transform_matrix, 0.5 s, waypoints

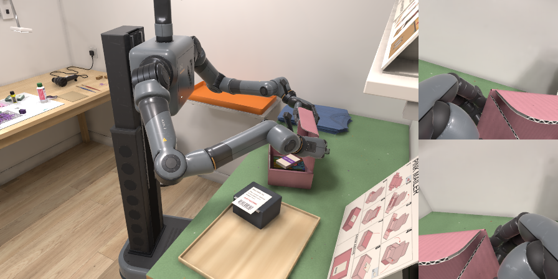R 617 -95 171, 3 80 -60, 100 -4 0, 38, tips 15 20 124, 26 74 125, 6 73 125, -13 40 67. L 609 101 171, 11 -79 -61, -99 -13 -1, 38, tips 16 -19 123, 26 -73 125, 6 -74 125, -13 -40 66. Base. Camera 461 -1123 741, -18 86 -49, 98 21 1
right matrix: 0.023 0.999 0.030 0.617 0.602 -0.038 0.798 -0.095 0.798 0.000 -0.602 0.171; gripper: 0.038; thumb: 0.015 0.020 0.124; index: 0.026 0.074 0.125; middle: 0.006 0.073 0.125; ring: -0.013 0.040 0.067
left matrix: 0.074 -0.991 0.111 0.609 -0.605 -0.133 -0.785 0.101 0.793 -0.009 -0.609 0.171; gripper: 0.038; thumb: 0.016 -0.019 0.123; index: 0.026 -0.073 0.125; middle: 0.006 -0.074 0.125; ring: -0.013 -0.040 0.066
base: 0.000 0.000 0.000

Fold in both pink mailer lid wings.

right matrix: 0.024 0.999 0.031 0.623 0.596 -0.039 0.802 -0.081 0.803 -0.001 -0.596 0.171; gripper: 0.025; thumb: 0.018 0.028 0.123; index: 0.025 0.064 0.124; middle: 0.006 0.066 0.124
left matrix: 0.074 -0.991 0.112 0.615 -0.600 -0.134 -0.789 0.088 0.796 -0.009 -0.605 0.170; gripper: 0.027; thumb: 0.017 -0.026 0.122; index: 0.026 -0.066 0.124; middle: 0.006 -0.067 0.123
